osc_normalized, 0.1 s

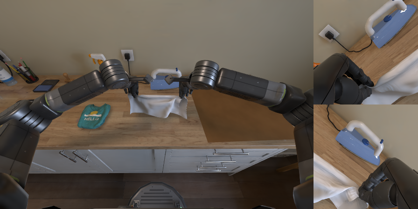R 487 -122 1087, 6 0 -100, 100 6 6, 0, tips 14 42 124, 19 49 125, 4 52 126, -12 47 122, -28 49 110. L 491 104 1087, 5 -1 -100, -100 8 -5, 0, tips 12 -41 124, 22 -50 126, 4 -52 125, -12 -47 122, -28 -49 109. Base. Head 0 48. Camera 72 0 1480, 67 0 -74, 0 -100 0

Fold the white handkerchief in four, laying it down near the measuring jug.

[-0.069, -0.001, -0.001, -0.003, 0.036, -0.002, 1.00, 0.000, 0.000, 0.000, 0.000, 0.000, 0.000, 0.000, 0.000, 0.000, 0.000, 0.000, 0.000, 0.000, 0.000, 0.000, -0.072, 0.000, -0.002, 0.006, 0.028, 0.001, 1.00, 0.000, 0.000, 0.000, 0.000, 0.000, 0.000, 0.000, 0.000, 0.000, 0.000, 0.000, 0.000, 0.000, 0.000, 0.000, 0.000, 0.000, 0.000, 0.000, 0.000]
